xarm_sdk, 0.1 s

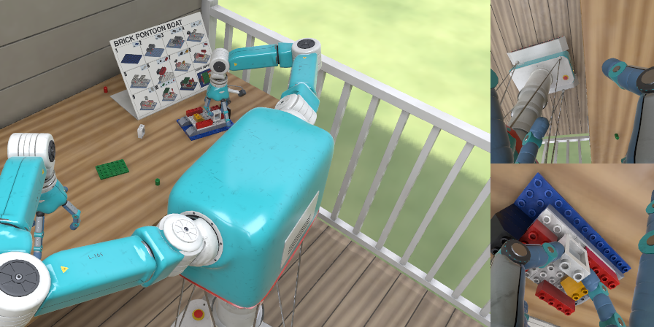R 404 -472 84, 0 -1 -100, 48 88 -1, 25, tips 0 -19 122, 85 0 118, 0 19 123, -80 0 120. L 330 331 301, 1 0 -100, 87 49 0, 73, tips 0 43 123, 94 0 111, 0 -43 123, -93 0 111. Base. Camera -287 727 1134, 30 -66 -68, -86 -50 10
right.set_servo_cartesian([403.6, -472.3, 83.5, -179.6, 0.1, 151.6])
right.set_gripper_position(167)
right.move_thumb(0.0, -18.9, 122.0)
right.move_index(84.7, 0.0, 117.7)
right.move_middle(0.0, 19.2, 122.6)
right.move_ring(-79.5, 0.0, 120.4)
left.set_servo_cartesian([330.3, 330.5, 301.1, 179.8, 0.2, 119.3])
left.set_gripper_position(492)
left.move_thumb(0.0, 43.4, 123.2)
left.move_index(93.8, 0.0, 110.7)
left.move_middle(0.0, -43.0, 123.3)
left.move_ring(-93.1, 0.0, 111.3)
base.move(0.0, 0.0, 0.0)

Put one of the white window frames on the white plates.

right.set_servo_cartesian([404.2, -472.3, 74.2, -179.6, 0.1, 151.6])
right.set_gripper_position(66)
right.move_thumb(0.0, 6.9, 105.2)
right.move_index(85.0, 0.0, 117.9)
right.move_middle(0.0, -17.6, 95.3)
right.move_ring(-79.2, 0.0, 120.6)
left.set_servo_cartesian([330.5, 330.6, 300.9, 179.8, 0.2, 119.3])
left.set_gripper_position(491)
left.move_thumb(0.0, 42.8, 122.8)
left.move_index(96.8, 0.0, 107.8)
left.move_middle(0.0, -42.6, 122.6)
left.move_ring(-96.4, 0.0, 108.1)
base.move(-0.1, 0.0, 0.0)
